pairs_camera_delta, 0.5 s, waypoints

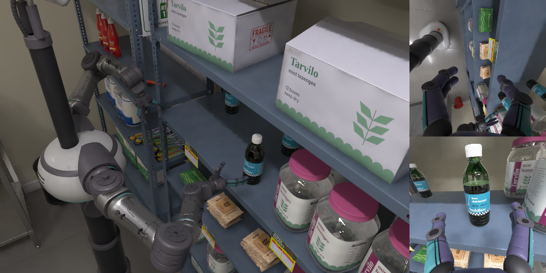R 93 112 1053, 73 -35 58, 68 45 -58, 83, tips 0 -50 96, 8 49 97, -8 49 97. L -188 -73 1184, 29 70 65, 84 -51 17, 53, tips 0 32 96, 8 -32 97, -8 -32 97. Camera 837, 1 -79 -61

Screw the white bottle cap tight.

R: position x=-6 y=+2 z=-5 rotation rx=-0.2 ry=-0.5 rz=-0.2 thumb thumb_x=+0 thumb_y=+1 thumb_z=+0 index index_x=+0 index_y=+0 index_z=+0 middle middle_x=+0 middle_y=+1 middle_z=+0 | L: position x=+1 y=+0 z=+0 grip=+1 thumb thumb_x=+0 thumb_y=+0 thumb_z=+0 index index_x=+0 index_y=+0 index_z=+0 middle middle_x=+0 middle_y=+0 middle_z=+0
